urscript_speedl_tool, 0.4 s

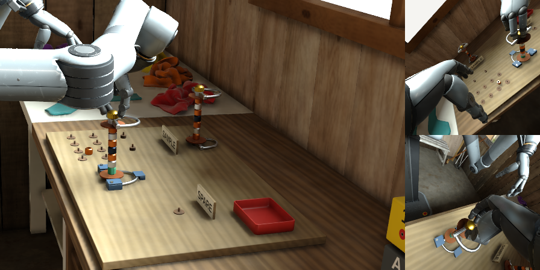R -171 438 1454, 0 100 -1, -81 1 59, 27, tips 16 25 123, 26 69 125, 6 69 125, -14 43 57. L -340 389 1656, -1 100 0, -97 -1 -23, 96, tips 17 13 122, 29 -106 123, 6 -107 125, -18 -107 121. Base. Camera 630, 2 32 95, 100 -7 0

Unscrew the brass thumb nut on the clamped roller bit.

speedl(in_tool([0.004, 0.003, -0.001, 0.01, 0.00, 1.86]), a=5) # right
rq_move(182) # right
set_thumb([0.002, -0.001, 0.000]) # right
set_index([0.000, 0.000, 0.000]) # right
set_middle([0.000, 0.000, 0.000]) # right
set_ring([0.000, -0.004, 0.016]) # right
speedl(in_tool([0.000, 0.000, 0.000, 0.00, 0.00, 0.00]), a=5) # left
rq_move(0) # left
set_thumb([0.000, 0.000, 0.000]) # left
set_index([0.000, 0.000, 0.000]) # left
set_middle([0.000, 0.000, 0.000]) # left
set_ring([0.000, 0.000, 0.000]) # left
set_base([0.000, 0.000, 0.000])
